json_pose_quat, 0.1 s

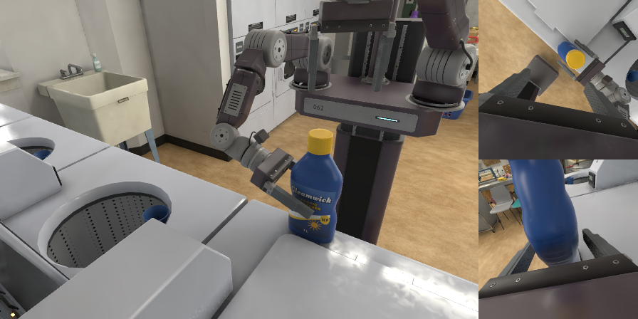R 513 25 87, -2 93 -37, 100 2 0, 96. L 464 40 338, 0 0 -100, 47 -88 0, 110. Camera 1043 200 512, -70 -51 -51, -56 82 -4
{"right": {"position": [0.513, 0.025, 0.087], "rotation": [0.400, -0.581, -0.591, -0.391], "gripper": 0.096}, "left": {"position": [0.464, 0.040, 0.338], "rotation": [0.000, 0.970, 0.243, 0.002], "gripper": 0.110}}

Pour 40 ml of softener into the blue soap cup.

{"right": {"position": [0.514, 0.042, 0.079], "rotation": [0.399, -0.582, -0.590, -0.392]}, "left": {"position": [0.464, 0.039, 0.338]}}
